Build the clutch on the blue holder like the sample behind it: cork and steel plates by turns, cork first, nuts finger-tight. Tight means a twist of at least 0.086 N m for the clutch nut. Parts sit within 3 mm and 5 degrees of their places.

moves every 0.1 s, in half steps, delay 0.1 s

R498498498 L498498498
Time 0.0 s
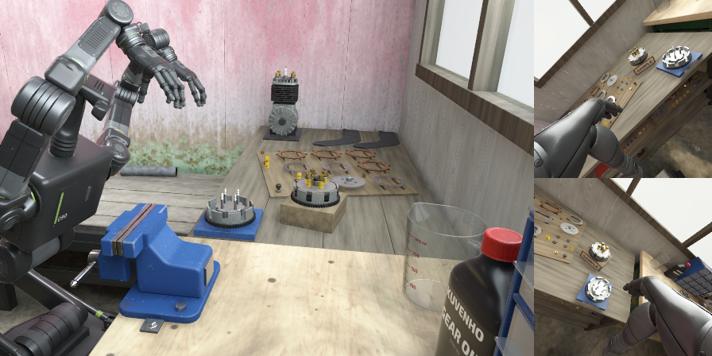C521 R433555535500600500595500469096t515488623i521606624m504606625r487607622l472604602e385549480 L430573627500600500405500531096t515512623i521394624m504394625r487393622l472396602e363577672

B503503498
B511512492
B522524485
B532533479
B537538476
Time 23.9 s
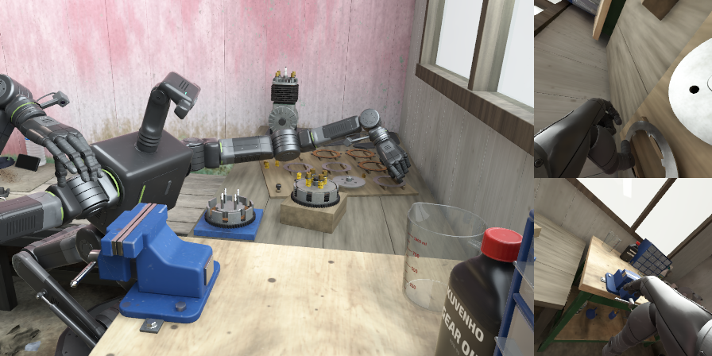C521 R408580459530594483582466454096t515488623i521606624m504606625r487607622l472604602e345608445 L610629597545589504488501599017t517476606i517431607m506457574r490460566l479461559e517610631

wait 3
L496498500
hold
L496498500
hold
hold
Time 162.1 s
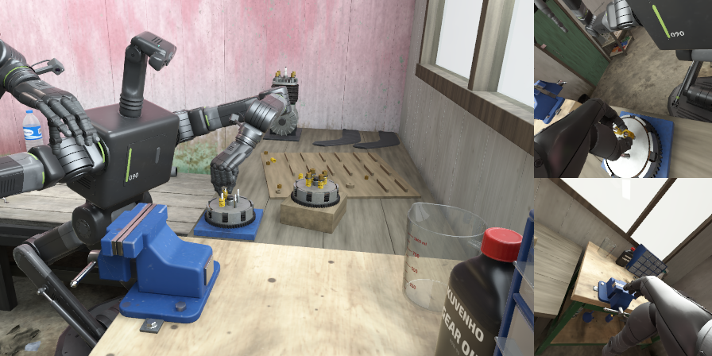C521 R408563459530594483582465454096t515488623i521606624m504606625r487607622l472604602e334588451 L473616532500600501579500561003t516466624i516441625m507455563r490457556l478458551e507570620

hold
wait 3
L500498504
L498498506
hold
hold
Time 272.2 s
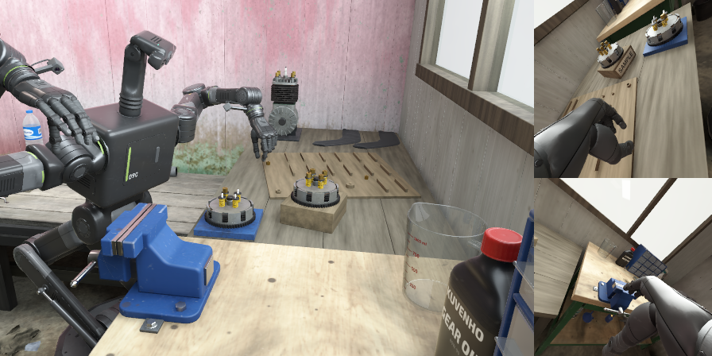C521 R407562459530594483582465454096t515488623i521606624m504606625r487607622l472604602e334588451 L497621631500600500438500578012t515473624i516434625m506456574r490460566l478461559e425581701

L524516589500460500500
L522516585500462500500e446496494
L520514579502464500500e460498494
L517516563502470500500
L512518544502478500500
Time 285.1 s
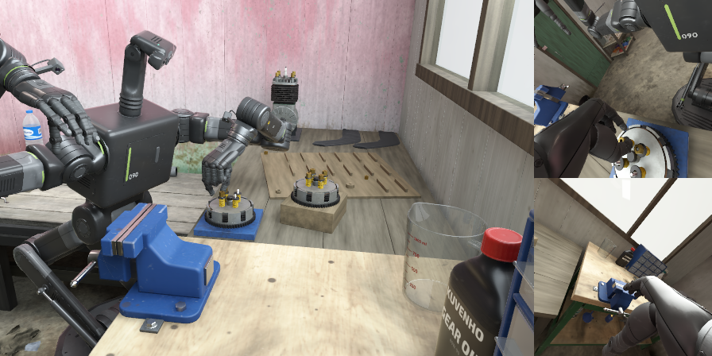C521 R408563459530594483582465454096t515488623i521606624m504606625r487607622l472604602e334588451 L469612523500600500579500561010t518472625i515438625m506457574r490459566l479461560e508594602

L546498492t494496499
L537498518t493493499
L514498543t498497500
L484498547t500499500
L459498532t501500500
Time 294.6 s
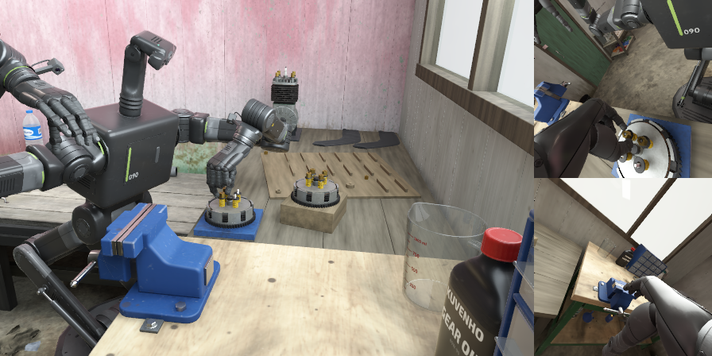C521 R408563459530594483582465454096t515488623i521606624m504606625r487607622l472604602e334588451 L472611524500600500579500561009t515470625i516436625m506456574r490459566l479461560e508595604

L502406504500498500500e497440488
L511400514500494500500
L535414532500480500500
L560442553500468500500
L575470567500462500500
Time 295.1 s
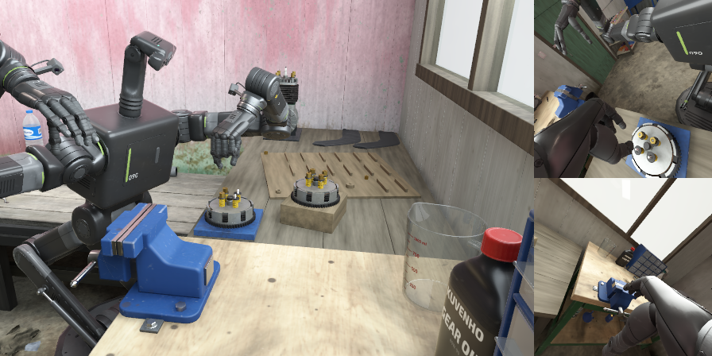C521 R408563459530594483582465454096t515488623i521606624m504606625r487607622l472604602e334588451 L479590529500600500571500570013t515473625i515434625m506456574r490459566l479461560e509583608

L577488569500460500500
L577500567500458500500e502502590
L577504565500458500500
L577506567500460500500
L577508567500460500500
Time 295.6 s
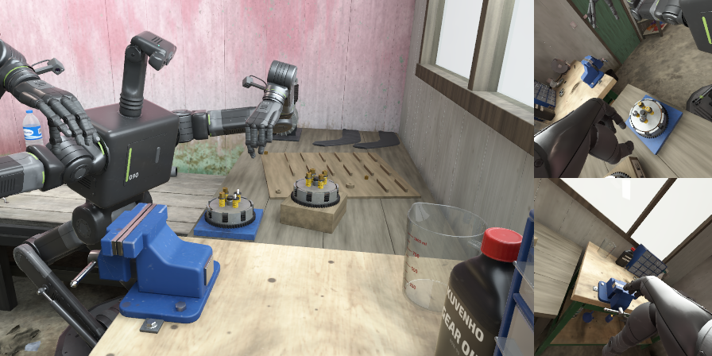C521 R408563459530594483582465454096t515488623i521606624m504606625r487607622l472604602e334588451 L498590545500600500543500590013t515473625i515434625m506456574r490459566l479461560e509584630

L577508569500460500500
L577506567500460498500
L575508567502460498500e481502567
L575508567502460500500
L577508567500460500500
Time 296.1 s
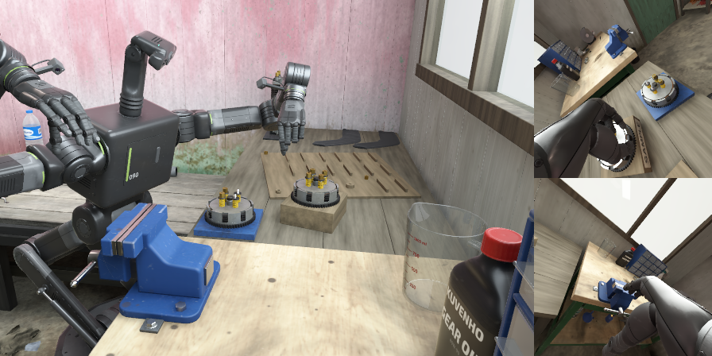C521 R408563459530594483582465454096t515488623i521606624m504606625r487607622l472604602e334588451 L517592561500600500509500600013t515473625i515434625m506456574r490459566l479461560e505586647

L577510567500458500500
L577510565500460498500
L577510565500460498500
L575510567500460498500
L575510567500458500500e483498533
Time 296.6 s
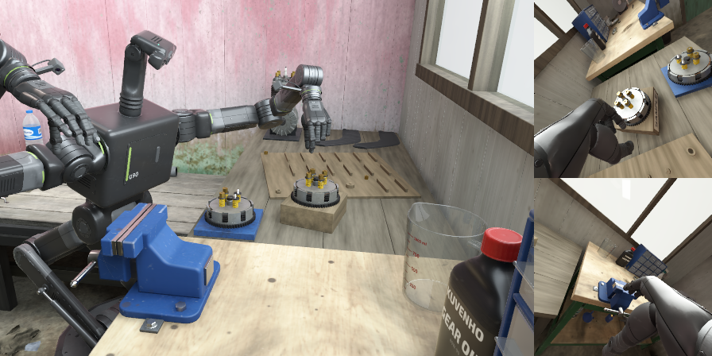C521 R408563459530594483582465454096t515488623i521606624m504606625r487607622l472604602e334588451 L537595577500600500475500597013t515473625i515434625m506456574r490459566l479461560e501588658

L577510567500458500500
L577510565500460500500
L577510565500460498500
L575512565502460498500
L575512567502458498500
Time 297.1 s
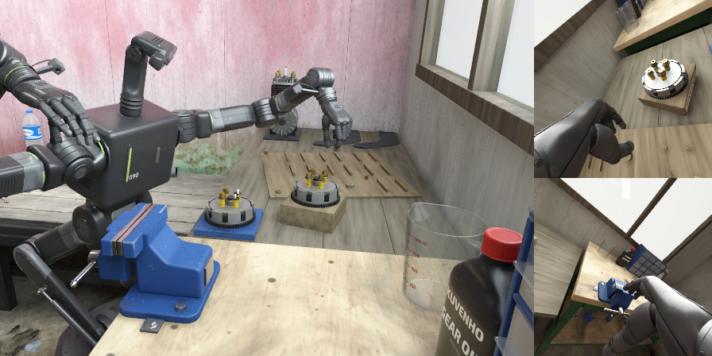C521 R408563459530594483582465454096t515488623i521606624m504606625r487607622l472604602e334588451 L556598593500600500443500582013t515473625i515434625m506456574r490459566l479461560e498588663

L575514567500458500500
L575514565500460500500e500496500
L575514565500460498500e504492496
L577512565502460498500
L575516565502460498500
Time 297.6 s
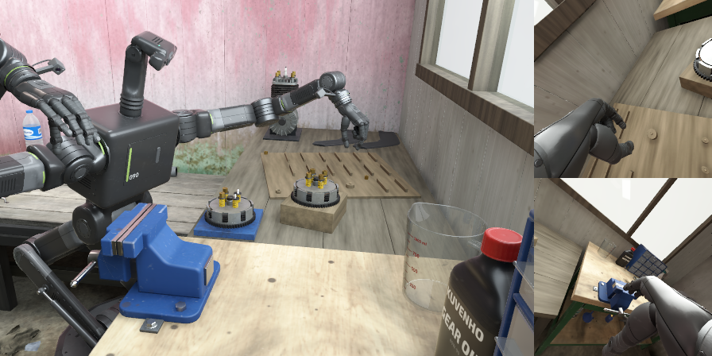C521 R408563459530594483582465454096t515488623i521606624m504606625r487607622l472604602e334588451 L574602608499600500420500560013t515473625i515434625m506456574r490459566l479461560e498588663

L573536561500460498500
L564560553500464498500
L544582538500476500500
L523592521502486500500
L508582510
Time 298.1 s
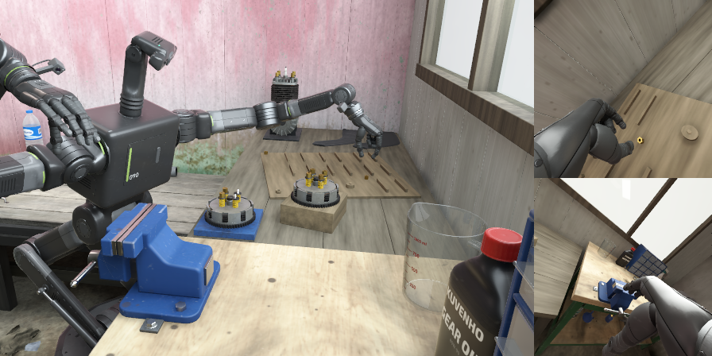C521 R408563459530594483582465454096t515488623i521606624m504606625r487607622l472604602e334588451 L589618621499600500406499535013t515473625i515434625m506456574r490459566l479461560e499592660

L500560502
L498530500
hold
hold
hold
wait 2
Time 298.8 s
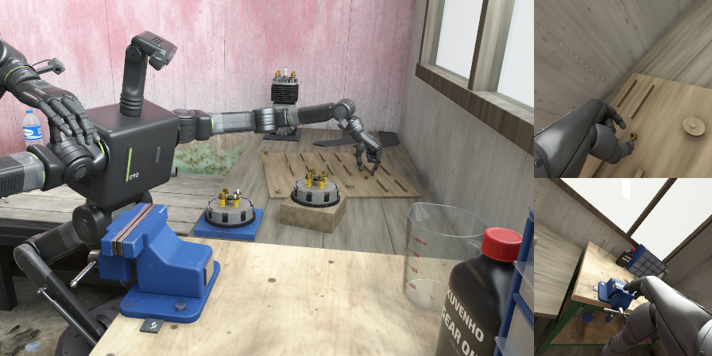C521 R408563459530594483582465454096t515488623i521606624m504606625r487607622l472604602e334588451 L590627621500600500406500534013t515473625i515434625m506456574r490459566l479461560e498595662

L496498496
hold
hold
hold
L498506500498496500500
L498516502498490498500e498500506
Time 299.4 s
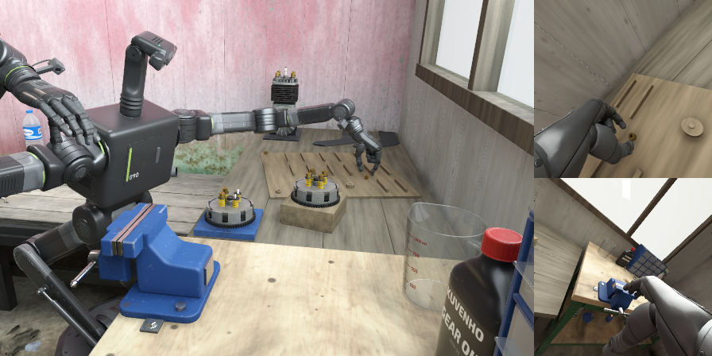C521 R408563459530594483582465454096t515488623i521606624m504606625r487607622l472604602e334588451 L590627620500600500406500533013t515473625i515434625m506456574r490459566l479461560e498595662

L498524502e494504508
L498524502500496500500e496502504
L498516500
hold
hold
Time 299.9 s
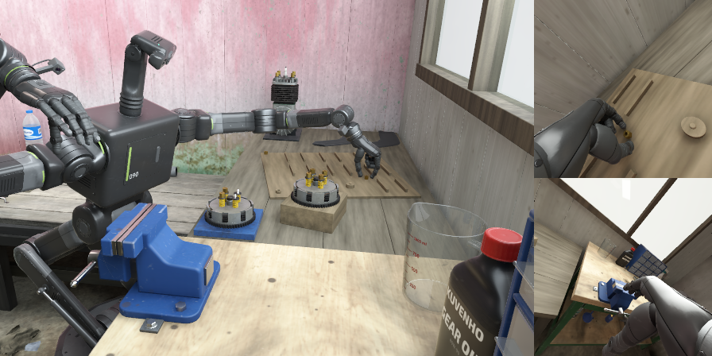C521 R408563459530594483582465454096t515488623i521606624m504606625r487607622l472604602e334588451 L590632620500600500405500530013t515473625i515434625m506456574r490459566l479461560e498596663

hold
Lt500495500i500502500
Lt500493500i500504500
hold
Lt500495500i500504500
Lt500495500i500504500
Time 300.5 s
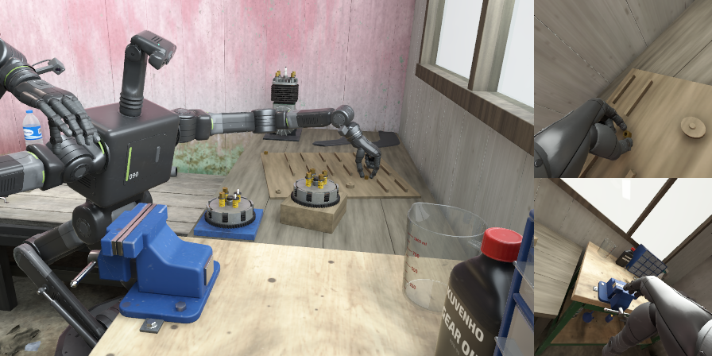C521 R408563459530594483582465454096t515488623i521606624m504606625r487607622l472604602e334588451 L590632620500600500405500530004t515466625i515437625m506457574r490460566l479461560e498596663

Lt500495500i501504500
Lt500497500
Lt500496498i500504498m500500499l500500499
Lt501492497i501508497m500500497r500500497l500500498
Lt501488495i501511496l501500497
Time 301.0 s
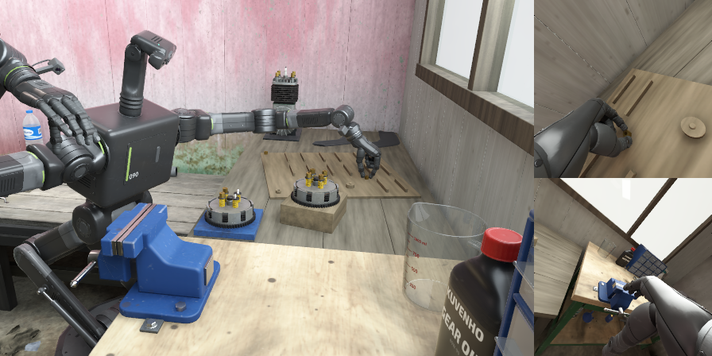C521 R408563459530594483582465454096t515488623i521606624m504606625r487607622l472604602e334588451 L590632621500600500405500530001t515464624i516440625m506456573r490460565l479461559e498596663

L498496502t501489496m500500497r500500497
L498482502m500500497r500500497l501500497
L498464500m500500497
L492438494m500500497r500500497l500500498
L481422485500502498500m500500497r500500497l500500498
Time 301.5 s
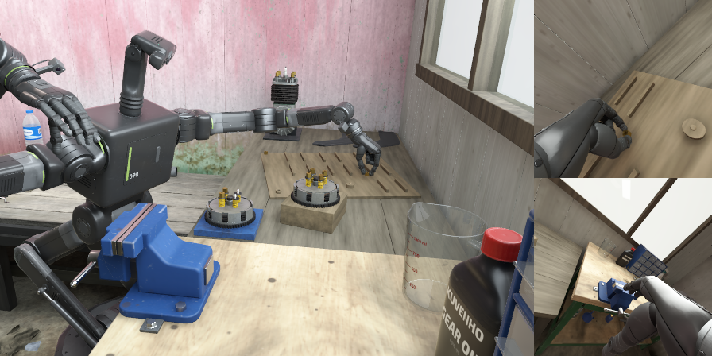C521 R408563459530594483582465454096t515488623i521606624m504606625r487607622l472604602e334588451 L589626620499600500404500530000t515463624i516440625m506456569r490460561l479461555e498594663

L456422464500506498500
L431436445502508500500m500500497r500499497l500499498
L415452432502510502500
L411464426500510500500m500500497
L409470424498510500500r500499499l500499499e493490512
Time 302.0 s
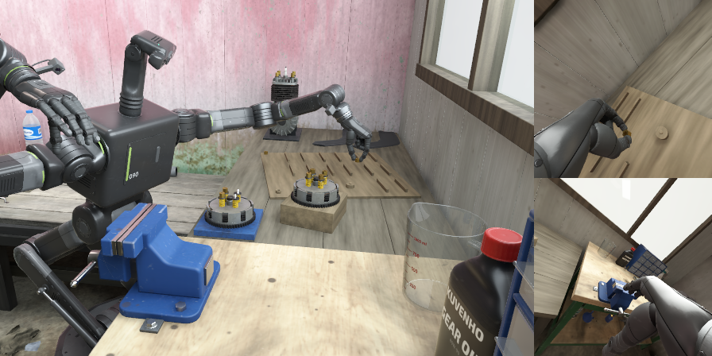C521 R408563459530594483582465454096t515488623i521606624m504606625r487607622l472604602e334588451 L573612607501600500407500536000t515463624i516440625m506456565r490459557l479460552e496591665

L407474424500510502500
L407476424500512502500m500499499r500499499l500499499
L407478424500512502500
L407478424498512502500
L407478424498512500500
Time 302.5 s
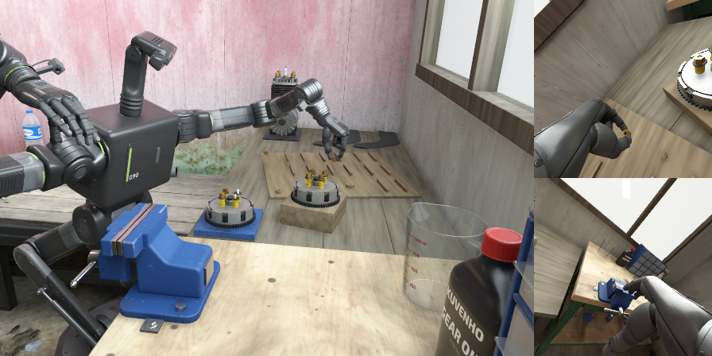C521 R408563459530594483582465454096t515488623i521606624m504606625r487607622l472604602e334588451 L550607588500600500410500544001t515463624i516440625m506455563r490458556l478459551e497589664

L407478424500510500500e517484471
L407478424500510502500
L407480424500512502500
L409482426500512502500
L407482424500512500500
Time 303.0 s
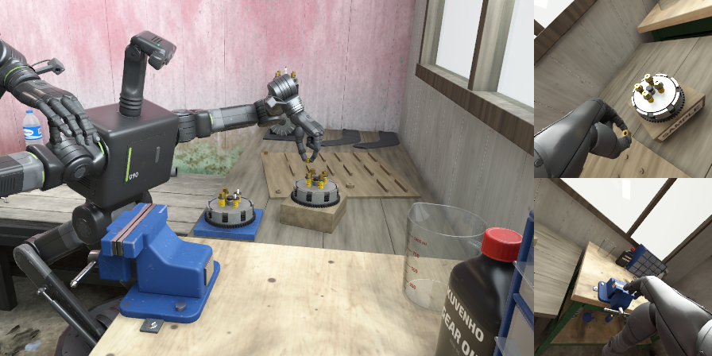C521 R408563459530594483582465454096t515488623i521606624m504606625r487607622l472604602e334588451 L528602569500600500415500553001t515463624i516440625m506455563r490458556l478459551e502586654

L407482424500510500500
L407484426500510500500e523474427
L407484424500512500500e518466417
L407484424500512500500
L405486424498512502500
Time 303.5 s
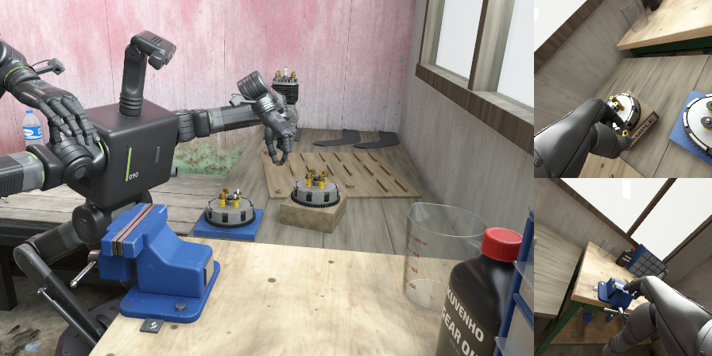C521 R408563459530594483582465454096t515488623i521606624m504606625r487607622l472604602e334587451 L505598550501600500420500560001t515463624i516440625m506455563r490458556l478459551e508579635

L407488426498510502500
L409492428500510500500e498460408
L421516437500510500500e493462428
L438542451500508500500e494482444
L463556474
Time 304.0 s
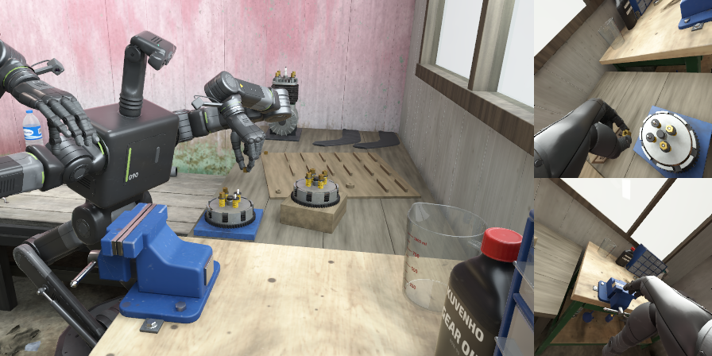C521 R408563459530594483582465454096t515488623i521606624m504606625r487607622l472604602e334588451 L484601533501600501426500567001t515463624i516440625m506455563r490458556l478459551e507572614

L486552493
L498532502
L500512502
hold
hold
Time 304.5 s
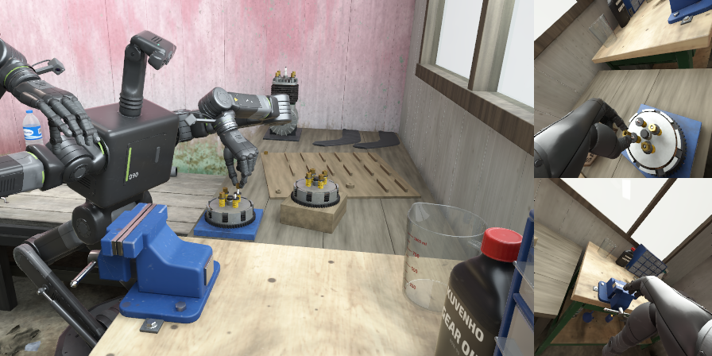C521 R408563459530594483582465454096t515488623i521606624m504606625r487607622l472604602e334587451 L482608531500600500426500567001t515463624i516440625m506455563r490458556l478459551e508575612

hold
hold
hold
L502498506
hold
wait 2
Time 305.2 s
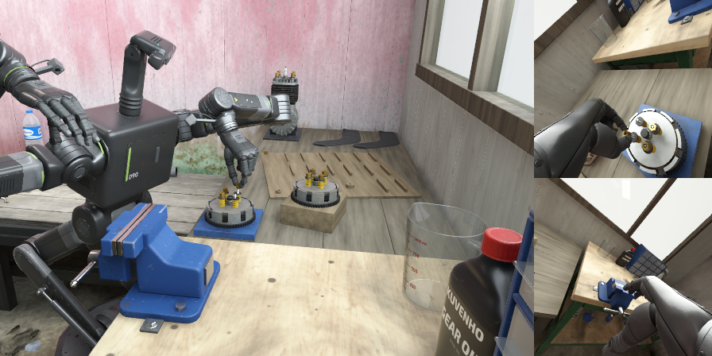C521 R408563459530594483582465454096t515488623i521606624m504606625r487607622l472604602e334587451 L482608531500600500426500567001t515463624i516440625m506455563r490458556l478459551e508575613

L498504502
L496510502
L496514502
L498514502
hold
L500502502
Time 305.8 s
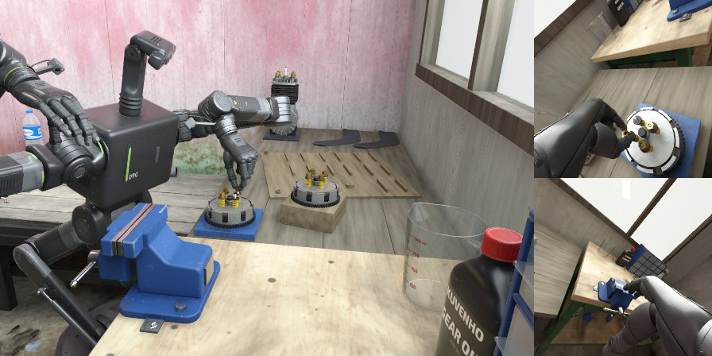C521 R408563459530594483582465454096t515488623i521606624m504606625r487607622l472604602e334587451 L482611531500600500426500567001t515464624i516441625m506455563r490458556l478459551e508577613

hold
hold
L500500502500522500500
L500500502500550500500
L500500504500580500500
L500500504500600500500
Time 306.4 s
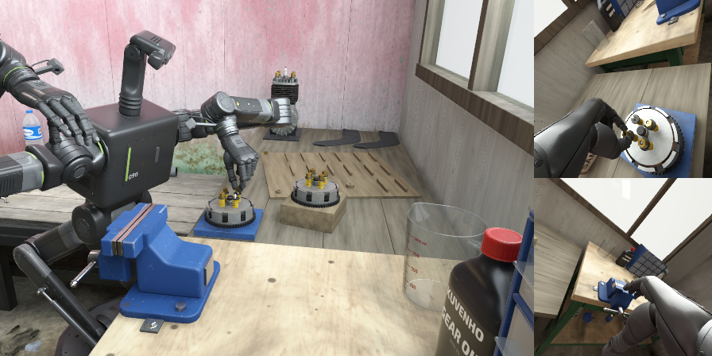C521 R408563459530594483582465454096t515488623i521606624m504606625r487607622l472604602e334587451 L482611531501600501442500581001t515464624i516441625m506455563r490458556l478459551e509581619

L500500502500610500500
L500500502498614502500
L500500502498612502500
L500500502498612502500
L500500502500614500500e502526450
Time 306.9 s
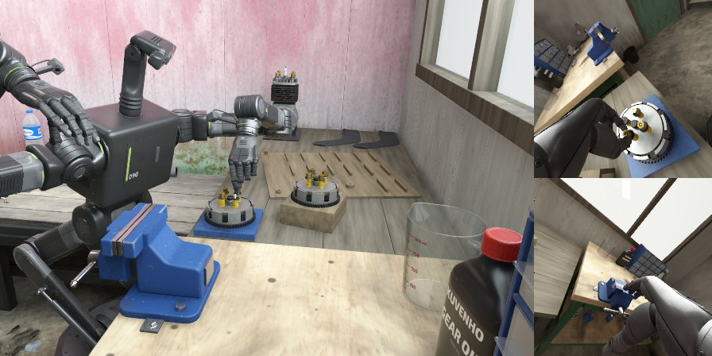C521 R408563459530594483582465454096t515488623i521606624m504606625r487607622l472604602e334588451 L482611531501600501530499595001t515464624i516441625m506455563r490458556l478459551e510592622

L500498502498606500500
L498498502498572502500
hold
hold
hold
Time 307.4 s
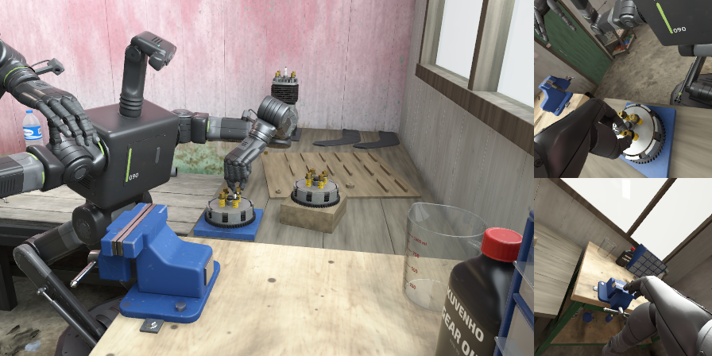C521 R408563459530594483582465454096t515488623i521606624m504606625r487607622l472604602e334588451 L482611531500600499579500562001t516464624i516441625m506455563r490458556l478459551e510595614

hold
Lt501495499i501505499
L496498504t501500500i500500501
L489498515t500501500i500499500
L483498519t500501500i500498500
L480498501500500500500t500501499i500498499
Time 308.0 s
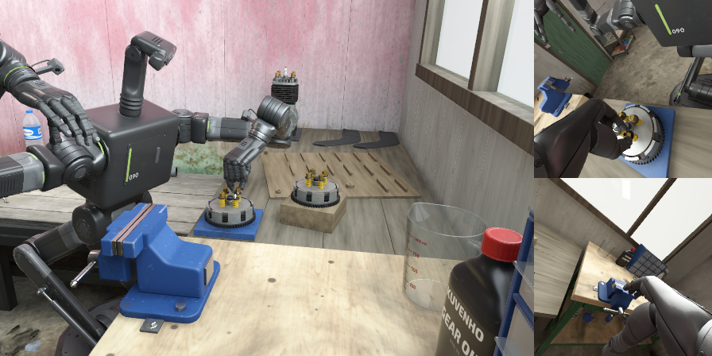C521 R408563459530594483582465454096t515488623i521606624m504606625r487607622l472604602e334588451 L482611532500600500579500562003t515466624i516440626m506455563r490458556l478459551e510595614

L485496475t500503500i500499500m500500502r500501502l500501501
L508498464t500503500m500502504r500501504l500501503
L533498471500500500500t498500500m500502504r500501504
L544500496t492497499m500501503r500500503l500500503
L535498522t491494498m500500502r500500502e501496524
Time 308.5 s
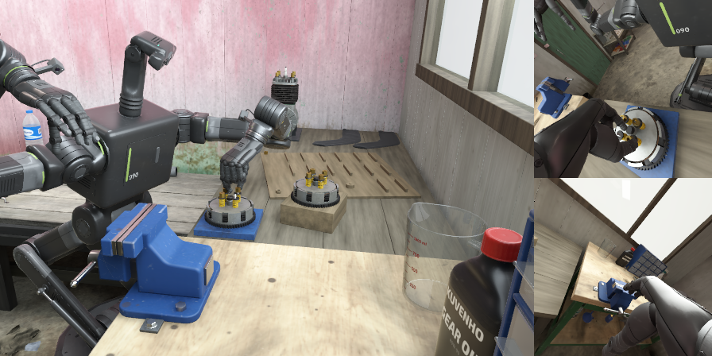C521 R408563459530594483582465454096t515488623i521606624m504606625r487607622l472604602e334588451 L483611528500600500579500562010t518472625i516438625m506457567r490459560l478460554e509595610

L508498546t498498499i500499500m500499504r500500502l501501502
L480496547i499499500m500499504r500501503l501501503
L459500528t501501501r500500502l501501503
L456498502i501508499m500500502r500500502
L475498471m500500502
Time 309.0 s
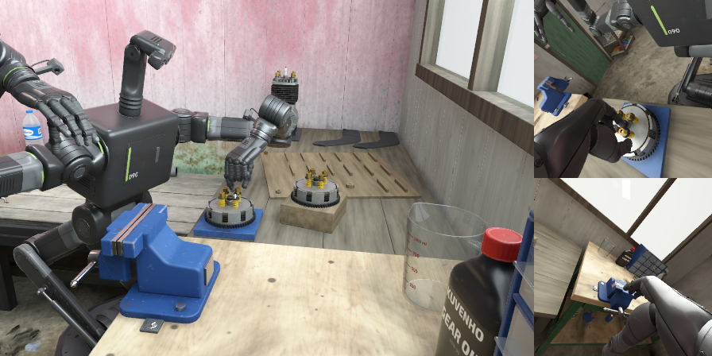C521 R408563459530594483582465454096t515488623i521606624m504606625r487607622l472604602e334587451 L481611535500600500579500561008t514469624i515435625m506456571r490460564l479461558e510595616

L498500456i500499500m500500502r500500502l500500501
L524500465
L541498486t496496499
L537498514t495493498
L520498541
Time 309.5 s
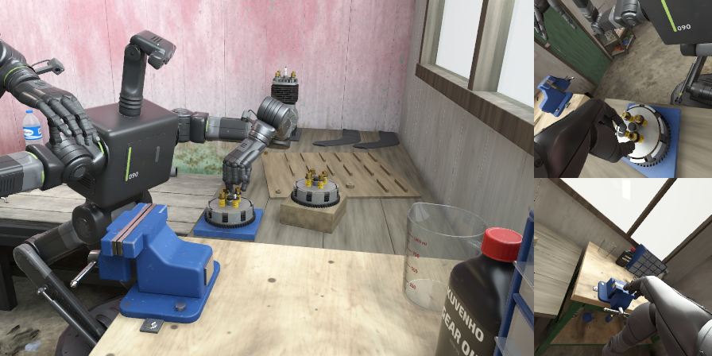C521 R408563459530594483582465454096t515488623i521606624m504606625r487607622l472604602e334588451 L483611528500600500579500562010t516472625i515437625m506456573r491460566l479461559e509595610

L490498546t500499500m500500501e504500542
L466498536t500501500
L454498510i501508499
L465498480i501507499
L490500458i500502500
